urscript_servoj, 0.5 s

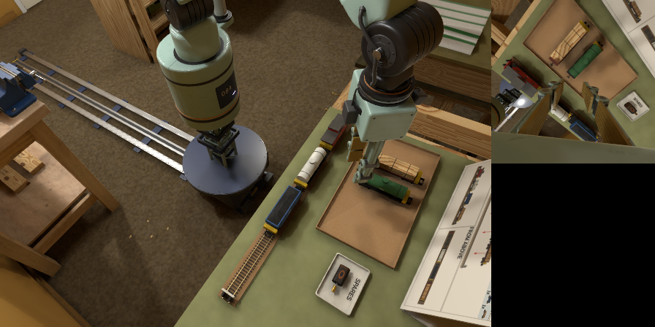R joints 19 33 97 -1 51 -56, 767 -261 98, -1 -1 -100, 61 -80 0, 50. Torso joints 154. Camera 849 -725 760, -39 41 -82, 82 56 -11
servoj([0.3358, 0.5782, 1.6859, -0.0149, 0.8816, -0.9765])
rq_move(183)
set_torso([0.154])

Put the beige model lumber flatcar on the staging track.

servoj([0.2456, 0.6125, 1.6175, -0.0080, 0.9132, -0.5004])
